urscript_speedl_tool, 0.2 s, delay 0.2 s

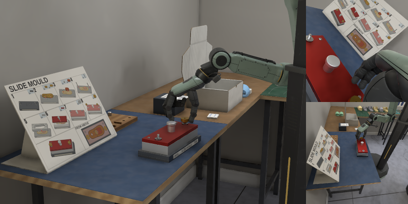R 102 454 1593, -7 100 1, -100 -7 7, 52, tips 14 17 149, 31 88 150, 8 88 150, -13 48 80. Base. Camera 545, 0 24 97, 100 0 0

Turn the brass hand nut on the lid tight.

speedl(in_tool([-0.060, 0.069, 0.007, 0.00, 0.00, 0.00]), a=5)
rq_move(160)
set_thumb([0.000, 0.016, -0.003])
set_index([0.000, 0.000, 0.000])
set_middle([0.000, 0.000, 0.000])
set_ring([0.000, 0.000, 0.000])
set_base([0.000, 0.000, 0.00])
